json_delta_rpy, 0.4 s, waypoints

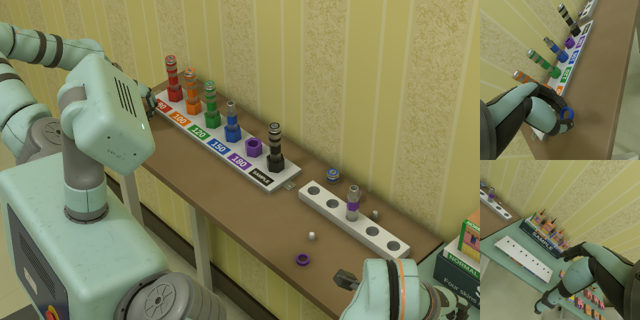R 317 -470 330, 0 0 -100, 100 0 0, 81, tips 13 -10 103, 18 89 104, 3 90 105. L 376 498 51, 0 1 -100, -92 38 0, 21, tips 13 -22 104, 20 -56 105, 5 -55 105. Base. Camera -212 -875 1237, 39 63 -67, 82 -57 -5

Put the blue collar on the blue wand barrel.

{"right": {"position": {"x": 0.4, "y": -0.5, "z": -0.4}}, "left": {"position": {"x": 67.7, "y": -109.6, "z": 68.1}, "rotation": {"roll": -0.3, "pitch": 0.1, "yaw": -0.1}, "grip": 0.07, "thumb": {"thumb_x": 0.7, "thumb_y": -7.0, "thumb_z": -1.6}, "index": {"index_x": -0.1, "index_y": 4.7, "index_z": -1.0}, "middle": {"middle_x": 0.0, "middle_y": 2.7, "middle_z": -0.9}}, "base": {"forward": 0.1, "left": -0.1, "turn_left": 0.0}}
